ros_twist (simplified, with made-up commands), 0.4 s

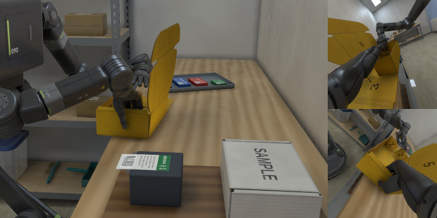R 469 -72 866, 9 7 -99, -24 97 5, 5, tips 17 38 123, 19 59 125, 5 57 124, -12 55 120, -27 57 109. L 401 193 861, 2 -63 -78, -35 72 -59, 30, tips 56 -104 74, 27 -144 97, 4 -153 102, -18 -145 97, -40 -123 85. Base. Camera 890 -1153 1302, -25 91 -32, 96 27 1

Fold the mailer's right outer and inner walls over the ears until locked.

right_twist: {linear: {x: 0.002, y: 0.000, z: -0.001}, angular: {x: 0.00, y: 0.00, z: 0.02}}
right_gripper: {position: 0.000}
right_thumb: {thumb_x: -0.002, thumb_y: 0.000, thumb_z: 0.000}
right_index: {index_x: 0.000, index_y: -0.002, index_z: -0.002}
right_middle: {middle_x: 0.000, middle_y: 0.000, middle_z: 0.000}
right_ring: {ring_x: 0.000, ring_y: 0.000, ring_z: 0.000}
right_little: {little_x: 0.001, little_y: -0.003, little_z: 0.002}
left_twist: {linear: {x: -0.001, y: 0.000, z: 0.000}, angular: {x: 0.00, y: -0.01, z: 0.01}}
left_gripper: {position: 0.030}
left_thumb: {thumb_x: 0.000, thumb_y: 0.000, thumb_z: 0.000}
left_index: {index_x: 0.000, index_y: 0.000, index_z: 0.000}
left_middle: {middle_x: 0.000, middle_y: 0.000, middle_z: 0.000}
left_ring: {ring_x: 0.000, ring_y: 0.000, ring_z: 0.000}
left_little: {little_x: 0.000, little_y: 0.000, little_z: 0.000}
cmd_vel: {linear: {x: 0.000, y: 0.000}, angular: {z: 0.000}}
